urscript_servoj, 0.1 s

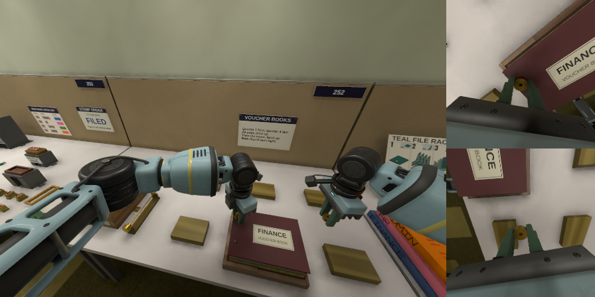R joints 100 40 -69 93 77 -101 -52, 549 -239 911, 0 0 -100, 98 18 0, 25. L joints 110 15 -91 84 84 -86 -161, 527 34 868, 0 0 -100, -77 -64 0, 26. Torso joints 406. Base. Head 12 31. Camera 202 19 1335, 84 18 -52, 21 -98 0
servoj([1.7440, 0.7066, -1.1998, 1.6156, 1.3524, -1.7544, -0.8994]) # right
rq_move(198) # right
servoj([1.9228, 0.2635, -1.5964, 1.4663, 1.4674, -1.5065, -2.8138]) # left
rq_move(196) # left
set_torso([0.406])
set_base([0.000, 0.000, 0.0000])
set_head([0.2101, 0.5416])

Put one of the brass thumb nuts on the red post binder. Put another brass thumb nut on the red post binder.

rq_move(254) # right
servoj([1.9177, 0.2694, -1.5923, 1.4718, 1.4635, -1.4998, -2.7751]) # left
rq_move(172) # left
set_head([0.2120, 0.5393])
